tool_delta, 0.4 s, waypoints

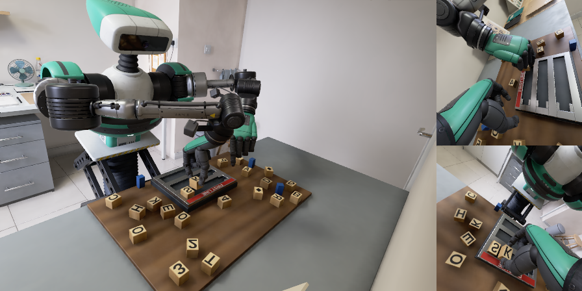R -22 352 559, 9 99 -11, -70 14 70, 13, tips 15 28 124, 15 67 125, 6 45 63, -10 42 56, -22 42 51. L 82 330 658, 0 100 0, 12 0 99, 23, tips 15 -20 124, 15 -74 125, 7 -44 74, -10 -40 66, -21 -39 59. Base. Camera 429, 4 41 91, 99 -10 0

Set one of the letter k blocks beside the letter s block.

R501505516500500500487t501518495i502483495m500500500r500499501l501500500 L500500500500500500501t500500500i500500500m500500500r500500500l500501499 B500500500
